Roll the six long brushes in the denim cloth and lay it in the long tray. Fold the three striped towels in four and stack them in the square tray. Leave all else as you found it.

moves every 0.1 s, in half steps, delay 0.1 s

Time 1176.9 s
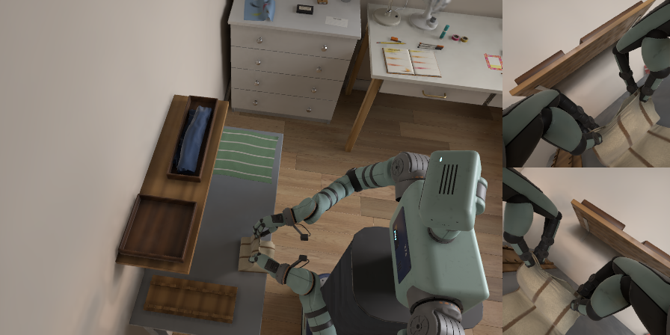C556 R517801383442578477420439497000t514527604i518537604m505538605e615801441 L514801361450578538576561476000t513475604i518463604m504464604e583798272

R537530495499500513500 L537532495502500513500
R534534496500500512500 L533534493505500512500
R530538496500500509500e551510482 L531536494504500509500
R527536497500500509500e546508480 L527538497502500508500
R521530496501500507500 L520532497503500506500
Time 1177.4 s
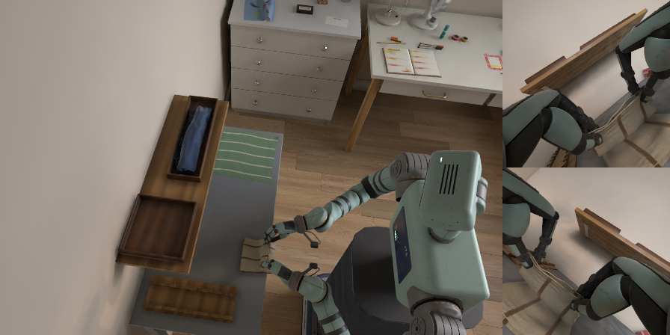C556 R526810382433571477428431497000t514527604i518537604m505538605e631805437 L523810359442571541569569478000t513476604i518463604m504464605e597803270

R515524497500500504500 L515524497502500505500e519506499
R507512499 L508512498e505502498
R504502500
R502498501
hold
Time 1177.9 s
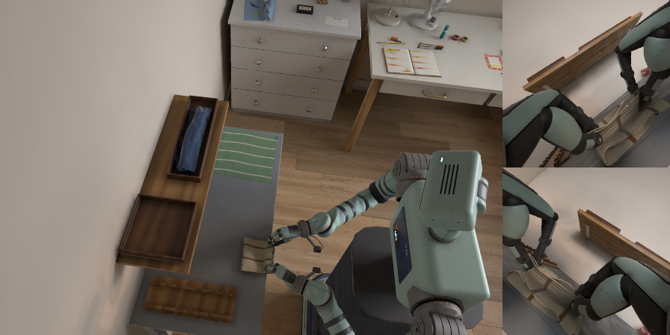C556 R529816381431568477430428497000t514527604i518537604m505538605e638807432 L526816359439568541566572479000t513476604i518463604m504464605e603805270

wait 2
Li499503499
Rt500508497i499501500m498503499 Lt500499499i500494501m499492501
Rt499493500i501519503m499519502 Lt500509500i502478503m499479502
Rt499481500i502530502m499534502 Lt500517500i501471502m499465502
Rt499478501i500529501m499528501 Lt500517501i500472501m500474500
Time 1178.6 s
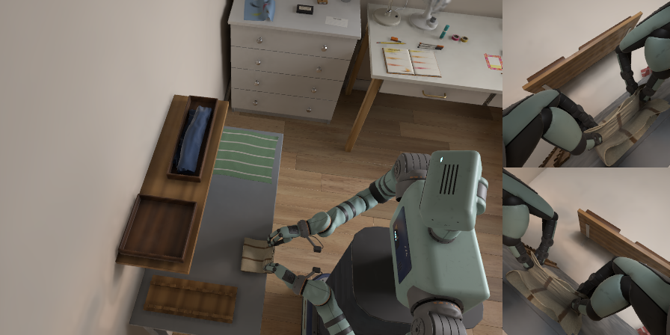C556 R529816381431568477430428497001t513528604i518541605m504542605e638807432 L526816359439568541566572479006t513476604i518458605m504457606e603805270

Rt500484500i499521499m499515498 Li499482499
Rt500493500m499507498 Lm500494498
Ri499504499
hold
hold
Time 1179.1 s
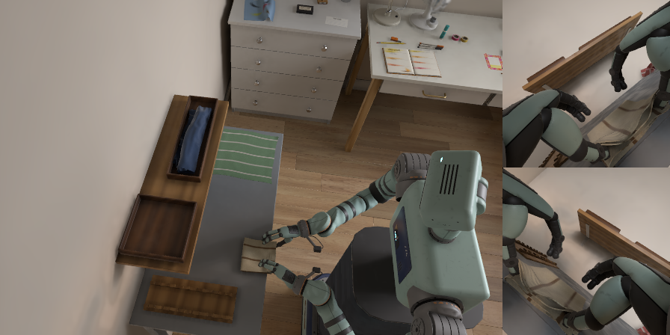C556 R529816381431568477430428497052t513507605i518571605m503571606e638807433 L526816359439568541566572479051t513493605i518429605m503430605e603805270

hold
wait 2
Re491496511
Re485492524
R504498497501500503500e489494519 L504498500502500501500
R508496498501500507500 L509498500502500505500
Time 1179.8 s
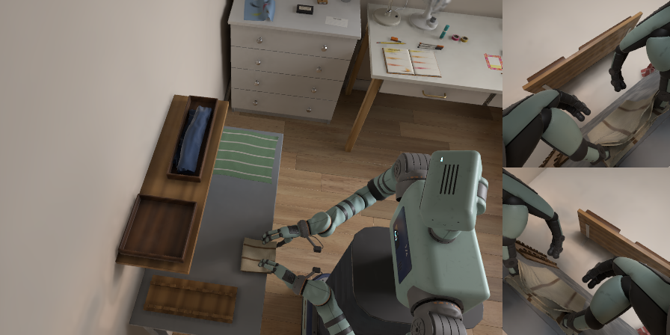C556 R529816381430568477431428497052t513507605i518572605m503572605e636806435 L526816359439568541566572479052t513493605i518429605m503429605e603805270

R513496498499498511500 L512496500503500511500
R514496496498500512500 L513496501505500512500
R514496496499500513500 L515496502505500512500
R514496496499500513500 L515496502503500511500
R513496498499500513500e535506453 L513498501503500511500
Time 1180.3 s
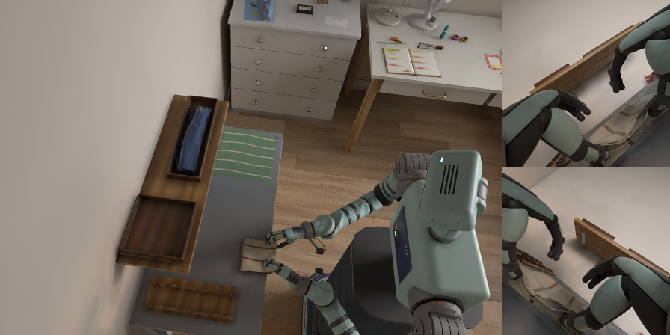C556 R532815381424560476438421498052t513507605i518572605m503572605e642807430 L529816359433560543559579481052t513493605i518429605m503429605e608806271

R513496498499500513500e532504454 L513500501504500514500
R513502498501500510500e523502467 L512500502505500512500
R510508499501500507500e507500499 L511504501502500508500
R508508498499500506500e494498524 L506508501502500505500
R503510499500500504500e488498525 L503510502
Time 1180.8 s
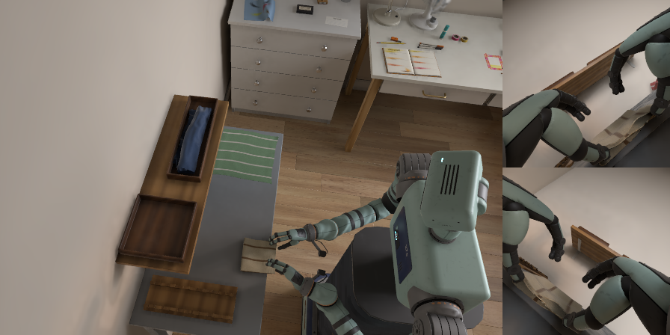C556 R535817380419553476446416498052t513507605i518572605m503572605e649808422 L532817360428553545551584484052t513493605i518429605m503429605e611807272

R502512501 L502512501
R502514501 L501514498
R501514498 L501514498
R501514498 L500514500
R500510500 L500510500
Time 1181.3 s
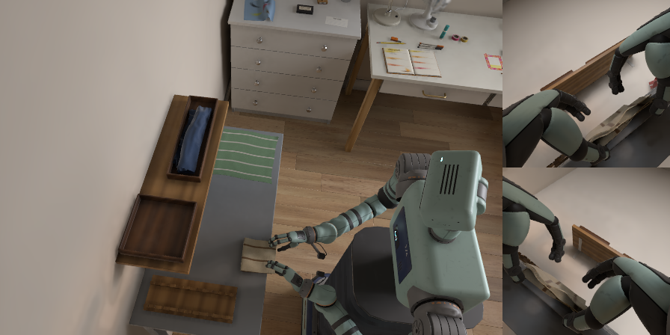C556 R535821380418552476447415498052t513507605i518572605m503572605e646808427 L532821360428552545551585484052t513493605i518429605m503429605e611807272

R500504500
L503500499
L503498499
hold
R500496500 L500496500
R495496502 L495496502
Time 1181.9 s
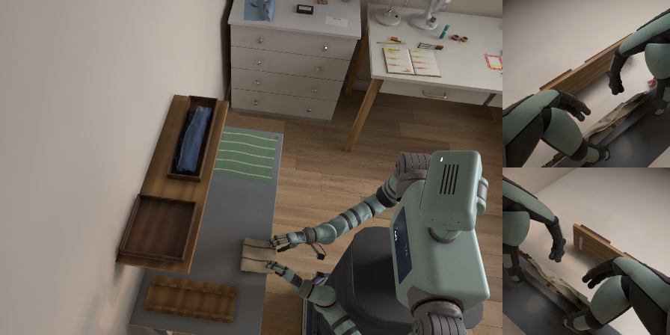C556 R534822380418552476447415498052t513507605i518572605m503572605e645808428 L532822360428552545551585484052t513493605i518429605m503429605e611807273

R492498502 L490498501
R490498501 L490498501
R491498500 L490498501
R491496500 L491498500
R490496501 L491496500
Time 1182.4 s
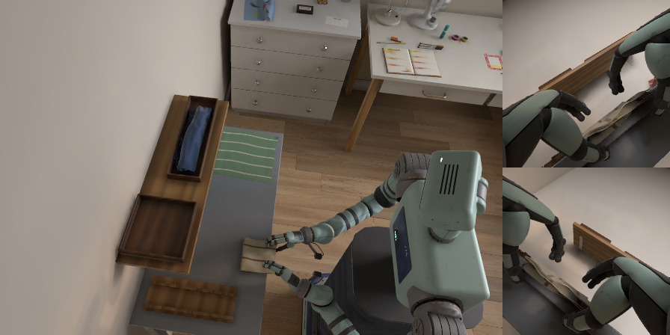C556 R532822380418552476447415498052t513507605i518572605m503572605e643808428 L529822360428552545551585484052t513493605i518429605m503429605e609807273

R490496501 L490496501
R492496502 L490496501
R492496502 L490494501
R493492501 L493492501
R497488501 L498490499
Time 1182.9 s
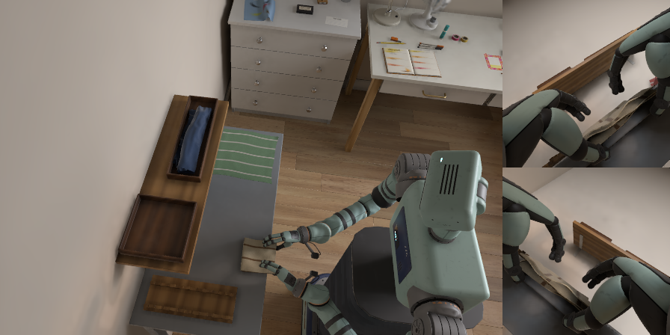C556 R529822381418552476447415498052t513507605i518572605m503572605e640808428 L526822361428552545551585484052t513493605i518429605m503429605e606807274

R500486500 L503486499
R503486499 L503486499
R503486499 L502486501
R503486499 L502486501
R502486501 L503486499
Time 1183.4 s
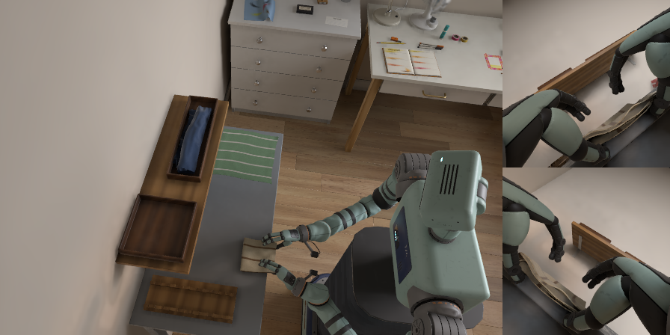C556 R528819381418552476447415498052t513507605i518572605m503572605e641808426 L526819361428552545551585484052t513493605i518429605m503429605e607807274

R500486500 L501486498
R498486499 L498486499
R498486499 L497486501
R497486501 L497486501
R496488500 L496488500
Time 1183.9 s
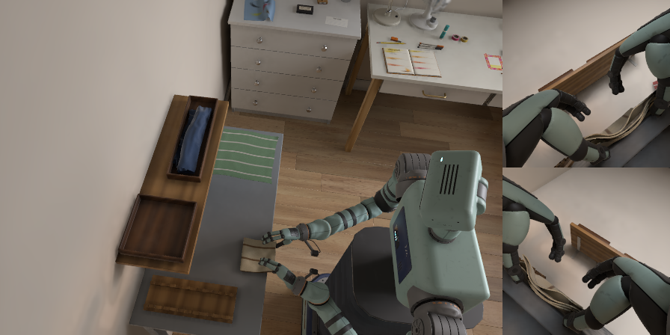C556 R528816381418552476447415498052t513507605i518572605m503572605e642809423 L525816361428552545551585484052t513493605i518429605m503429605e607807274

R493488501 L493488501
R493488501 L493488501t499498499
Rt499504500
hold
Rt500501500
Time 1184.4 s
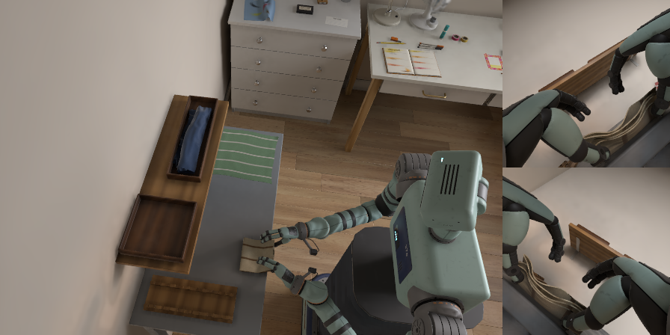C556 R526814381418552476447415498053t513506605i518572605m503572605e642809420 L523814361428552545551585484052t513493604i518429605m503429605e606807275

hold
Rt500502500i500497500m500497500 Lt500496500i499503500m500503500
Rt500504500i500495500m500495500 Lt500494500i499505500m500505500
Ri500495500m500495500 Li500505500
Rt500504500i500495500m500495500 Lt500495500i500505500m500505500
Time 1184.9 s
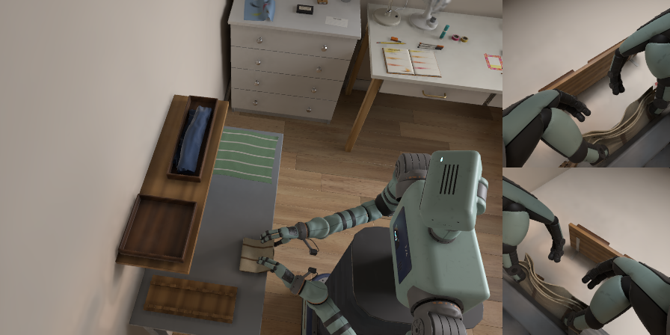C556 R526814381418552476447415498049t513508605i518569605m503570606e642809420 L524814361428552545551585484047t513490604i518431605m503431605e606807275

Rt500504500i500495500m500495500 Lt500496500i500505500m500505500
Rt500504500i500495500m500495500 Lt500496500i500505500m500505500
Rt500504500i500495500m500494500 Lt500496500i500505500m500505500
Rt500504500i500495500m500494500 Li500505500m500505500
Rt500505500i500496500m500494500 Lt500497500i500505500m500505500
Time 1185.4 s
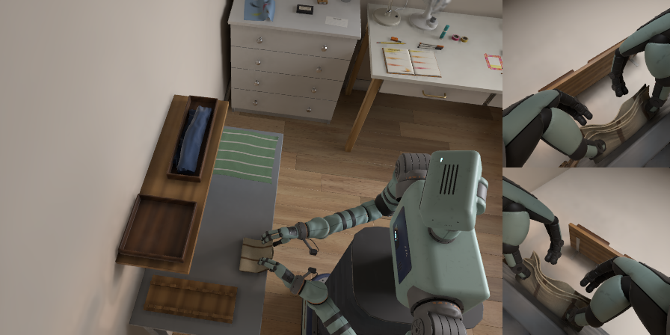C556 R526814381418552476447415498036t513514605i518562605m503562606e642809420 L523814361428552545551585484033t513484604i518438605m503438605e606807275

Rt500505500i500496500m500494500 Lt500497500i500505500m500505500
Rt500505500i500495500m500494500 Lt500497500i500505500m500505500
Rt500505500m500494500 Lt500496500i500505500m500505500
Rt500505500i500495500m500494500 Li500505500m500505500
Rt500505500i500495500m500494500 Lt500496500i500505500m500505500
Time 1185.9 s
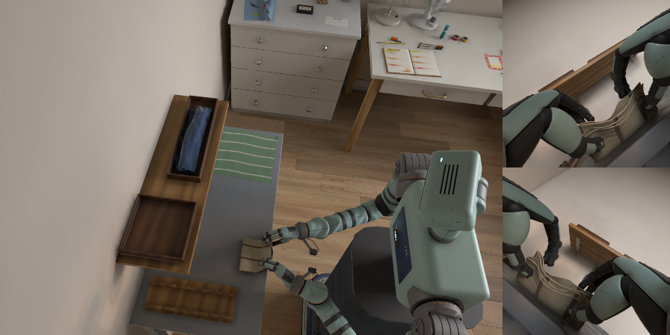C556 R526814381418552476447415498021t513520605i518555605m503553606e642809420 L523814361428552545551585484022t513480604i518446605m503446605e606807275

Rt500505500i500495500m500494500 Lt500496500i500505500m500505500
Rt500506500i500495500m500494500 Lt500496500i500505500m500505500
Rt500506500i500495500m500494500 Lt500496500i500506500m500505500
Rt500506500i500495500m500494500 Lt499496500i500506500m500505500
Rt500506499i500495500m500494499 Lt499496500i500506499m500505500
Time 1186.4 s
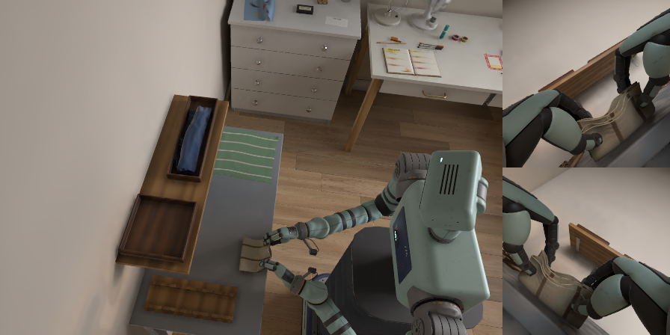C556 R526814381418552476447415498006t513527605i518548605m503544606e642809420 L523814361428552545551585484010t513475604i518453606m503453605e606807275

Rt500507499i500494500m500495499 Lt500496500i500507498m500505500
Rt500508499i500494499 Lt500495500m500506500
Rt500504499i500493498 Lt500494500
Rt500508498i500495498m501496498 Lt500497499i500501500m500502499
Rt501515495i499492497m501493497 Lt501490497i499505498m501504497
